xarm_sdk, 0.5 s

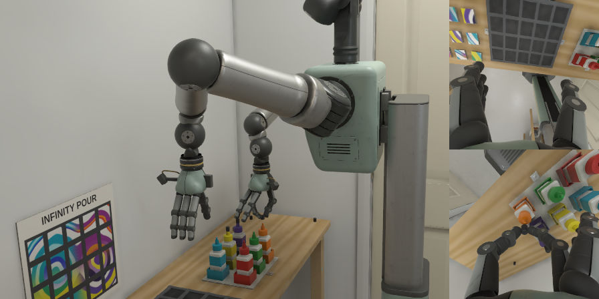R 362 -197 997, -1 2 -100, 60 80 1, 9, tips 0 -13 145, 23 94 136, 0 13 146, -23 91 137. L 392 274 1125, 0 0 -100, 0 -100 0, 126, tips 0 76 145, 23 -74 147, 0 -74 147, -23 -74 147. Base. Camera -159 1394 1575, 37 -91 -20, -93 -37 -4
right.set_servo_cartesian([362.0, -196.8, 996.8, 179.3, -1.0, 143.5])
right.set_gripper_position(61)
right.move_thumb(0.0, -13.4, 145.1)
right.move_index(23.0, 93.8, 136.5)
right.move_middle(0.0, 13.3, 146.4)
right.move_ring(-23.0, 91.4, 137.4)
left.set_servo_cartesian([391.9, 274.5, 1125.2, -179.9, 0.1, 0.0])
left.set_gripper_position(850)
left.move_thumb(0.0, 75.7, 144.9)
left.move_index(23.0, -74.1, 146.5)
left.move_middle(0.0, -74.1, 146.5)
left.move_ring(-23.0, -74.1, 146.5)
base.move(0.0, 0.0, 0.0)

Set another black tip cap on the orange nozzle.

right.set_servo_cartesian([363.0, -195.7, 992.0, 179.2, 1.4, 143.5])
right.set_gripper_position(0)
right.move_thumb(0.0, -10.0, 144.2)
right.move_index(23.0, 93.4, 136.7)
right.move_middle(0.0, 8.0, 144.7)
right.move_ring(-23.0, 91.5, 137.4)
left.set_servo_cartesian([392.2, 274.6, 1125.1, -180.0, 0.1, 0.0])
base.move(0.2, 0.1, 0.0)
